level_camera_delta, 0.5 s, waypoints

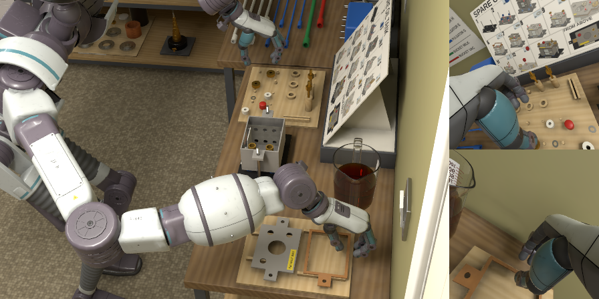R 200 1330 1017, 5 100 -1, 98 -5 -20, 22, tips 22 37 153, 29 79 155, 6 79 155. L 18 1236 1656, 0 100 0, -99 0 -15, 60, tips 21 -17 153, 34 -97 154, 9 -98 154. Base. Camera 2238, -5 70 72, 100 7 0

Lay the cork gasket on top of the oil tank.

R500500501500500500501t500500500i500500500m500500500 L501500500500500500510t500518501i494478501m498532476 B500500500
